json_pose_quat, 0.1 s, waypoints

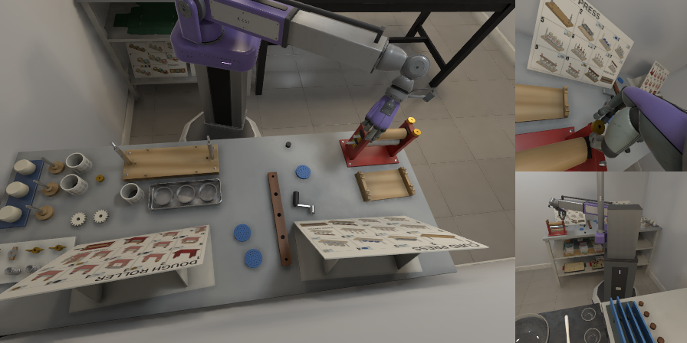R 394 676 1038, -1 0 -100, 92 -40 -1, 23, tips 14 26 122, 24 63 123, 6 64 122, -8 28 65, -17 31 56. Base. Camera 933 318 1705, -44 -1 -90, -16 98 7
{"arm": {"position": [0.394, 0.676, 1.038], "rotation": [0.001, -0.835, -0.550, 0.003], "gripper": 0.023, "thumb": [0.014, 0.026, 0.122], "index": [0.024, 0.063, 0.123], "middle": [0.006, 0.064, 0.122], "ring": [-0.008, 0.028, 0.065], "little": [-0.017, 0.031, 0.056]}, "base": [0.000, 0.000, 0.000]}

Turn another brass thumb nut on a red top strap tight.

{"arm": {"position": [0.394, 0.675, 1.038], "rotation": [0.000, -0.671, -0.741, 0.002], "gripper": 0.030, "thumb": [0.014, 0.024, 0.121], "index": [0.024, 0.069, 0.123], "middle": [0.006, 0.069, 0.122], "ring": [-0.008, 0.029, 0.069], "little": [-0.018, 0.031, 0.061]}}
